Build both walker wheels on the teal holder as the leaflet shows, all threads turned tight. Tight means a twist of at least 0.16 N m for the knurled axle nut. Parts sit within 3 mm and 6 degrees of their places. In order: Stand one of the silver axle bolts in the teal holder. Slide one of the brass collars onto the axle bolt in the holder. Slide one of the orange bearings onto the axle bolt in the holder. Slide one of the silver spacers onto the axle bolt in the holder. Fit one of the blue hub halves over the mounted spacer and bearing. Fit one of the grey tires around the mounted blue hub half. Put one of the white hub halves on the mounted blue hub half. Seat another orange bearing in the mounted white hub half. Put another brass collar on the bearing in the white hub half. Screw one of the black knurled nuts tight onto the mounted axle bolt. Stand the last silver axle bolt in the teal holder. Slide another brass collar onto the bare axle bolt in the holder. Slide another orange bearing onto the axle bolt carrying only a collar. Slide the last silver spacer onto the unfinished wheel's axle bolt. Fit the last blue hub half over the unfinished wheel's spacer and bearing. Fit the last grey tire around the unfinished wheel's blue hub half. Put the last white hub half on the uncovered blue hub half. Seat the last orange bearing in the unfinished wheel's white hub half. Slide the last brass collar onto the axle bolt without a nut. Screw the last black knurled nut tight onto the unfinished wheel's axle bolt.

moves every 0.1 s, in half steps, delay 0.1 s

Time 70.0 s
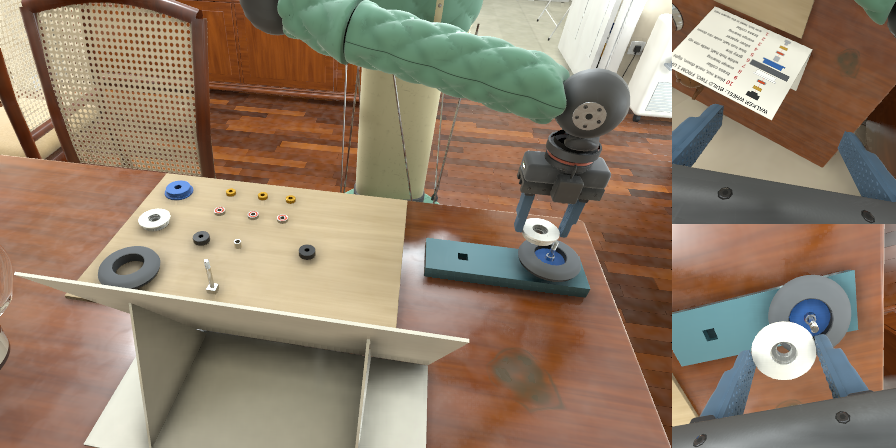C539 R586616393500600500599500483058e478542457 L560516368465590472594533489110e670513458

hold
hold
R496498501
hold
hold
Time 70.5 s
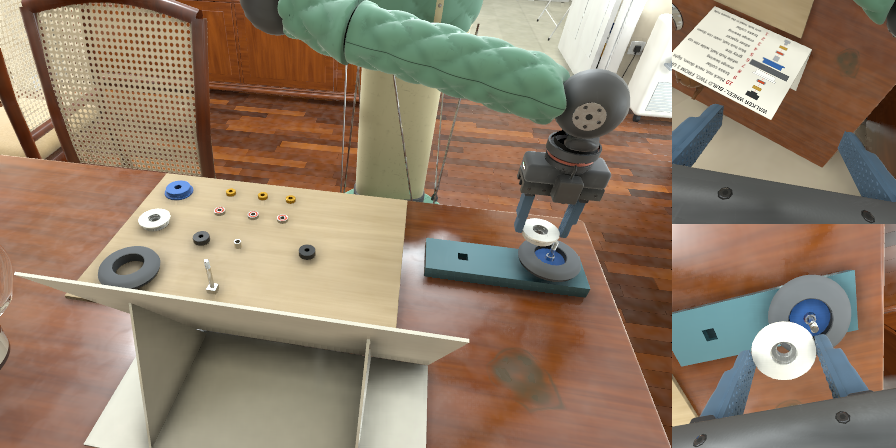C539 R586616392500600500599500483058e478542457 L561517368465590472594533489110e670513458

hold
hold
R520496503
R540496503
R543500504
